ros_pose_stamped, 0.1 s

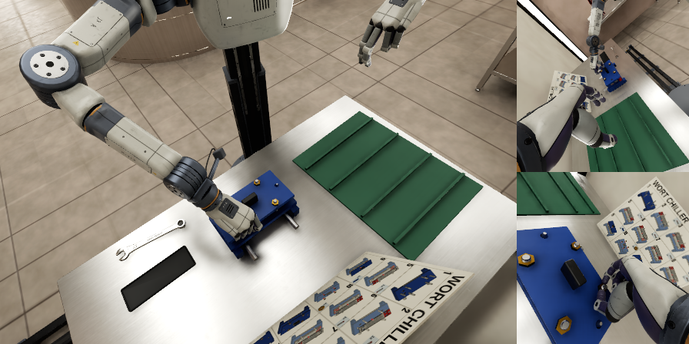R 589 -187 82, 0 0 -100, 69 72 0, 5, tips 18 32 107, 19 60 108, 7 45 62, -10 43 56, -22 42 51. L 388 243 347, 0 0 -100, -37 93 0, 70, tips 15 -5 125, 24 -89 125, 6 -89 125, -10 -40 66, -22 -40 59. Base. Camera 898 -171 745, -57 9 -82, 29 95 -10
right_pose: {position: {x: 0.5889, y: -0.1869, z: 0.0820}, orientation: {x: 0.372, y: 0.928, z: -0.001, w: 0.001}}
right_gripper: {position: 0.0048}
right_thumb: {thumb_x: 0.0180, thumb_y: 0.0325, thumb_z: 0.1065}
right_index: {index_x: 0.0188, index_y: 0.0598, index_z: 0.1083}
right_middle: {middle_x: 0.0065, middle_y: 0.0447, middle_z: 0.0624}
right_ring: {ring_x: -0.0102, ring_y: 0.0433, ring_z: 0.0556}
right_little: {little_x: -0.0219, little_y: 0.0417, little_z: 0.0512}
left_pose: {position: {x: 0.3875, y: 0.2430, z: 0.3473}, orientation: {x: -0.188, y: 0.982, z: 0.000, w: 0.001}}
left_gripper: {position: 0.0698}
left_thumb: {thumb_x: 0.0147, thumb_y: -0.0045, thumb_z: 0.1247}
left_index: {index_x: 0.0236, index_y: -0.0895, index_z: 0.1254}
left_middle: {middle_x: 0.0063, middle_y: -0.0892, middle_z: 0.1254}
left_ring: {ring_x: -0.0097, ring_y: -0.0404, ring_z: 0.0658}
left_little: {little_x: -0.0218, little_y: -0.0395, little_z: 0.0592}
base: {forward: 0.0000, left: 0.0000, turn_left: 0.000}

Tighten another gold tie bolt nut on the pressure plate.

right_pose: {position: {x: 0.5889, y: -0.1868, z: 0.0810}, orientation: {x: 0.371, y: 0.929, z: -0.002, w: 0.001}}
right_gripper: {position: 0.0000}
right_thumb: {thumb_x: 0.0199, thumb_y: 0.0502, thumb_z: 0.0966}
right_index: {index_x: 0.0222, index_y: 0.0419, index_z: 0.0969}
right_middle: {middle_x: 0.0066, middle_y: 0.0447, middle_z: 0.0623}
right_ring: {ring_x: -0.0103, ring_y: 0.0436, ring_z: 0.0553}
right_little: {little_x: -0.0214, little_y: 0.0415, little_z: 0.0515}
left_pose: {position: {x: 0.3879, y: 0.2429, z: 0.3473}, orientation: {x: -0.188, y: 0.982, z: 0.000, w: 0.001}}
left_gripper: {position: 0.0703}
left_thumb: {thumb_x: 0.0146, thumb_y: -0.0046, thumb_z: 0.1248}
left_index: {index_x: 0.0236, index_y: -0.0900, index_z: 0.1254}
left_middle: {middle_x: 0.0062, middle_y: -0.0898, middle_z: 0.1254}
left_little: {little_x: -0.0216, little_y: -0.0395, little_z: 0.0593}
base: {forward: 0.0000, left: -0.0001, turn_left: 0.000}
